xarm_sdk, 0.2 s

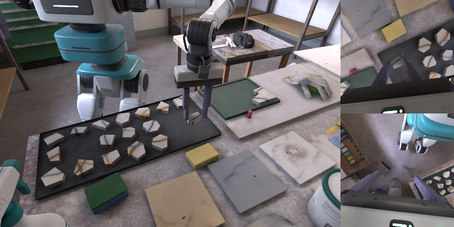R 321 -189 291, 0 0 -100, 0 100 0, 128. L 355 505 80, 1 0 -100, 35 -94 0, 50. Camera 870 540 508, -75 -17 -64, -21 98 -2
right.set_servo_cartesian([321.5, -188.7, 291.2, -180.0, 0.0, -180.0])
right.set_gripper_position(850)
left.set_servo_cartesian([355.2, 505.2, 79.7, 180.0, -0.5, 20.5])
left.set_gripper_position(330)

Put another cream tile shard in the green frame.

right.set_servo_cartesian([321.2, -188.8, 291.4, -180.0, 0.0, -180.0])
left.set_servo_cartesian([311.3, 547.6, 81.7, 180.1, -0.3, 20.5])
left.set_gripper_position(298)
